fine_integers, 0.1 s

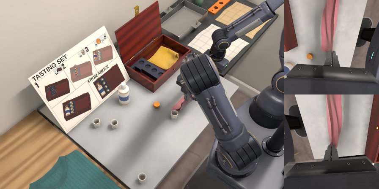R 361 -148 100, 1 0 -100, 100 -3 1, 2. L 368 33 100, 0 0 -100, -100 3 0, 2. Base. Camera 23 764 1149, 39 -47 -80, -76 -64 1
36093,-14761,10000,22555,21831,81,209,36819,3262,10028,-21824,22547,-40,182,0,0,0

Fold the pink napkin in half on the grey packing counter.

32498,-14608,6547,22573,21856,43,486,33225,3415,6679,-21827,22584,23,0,-2,-12,1
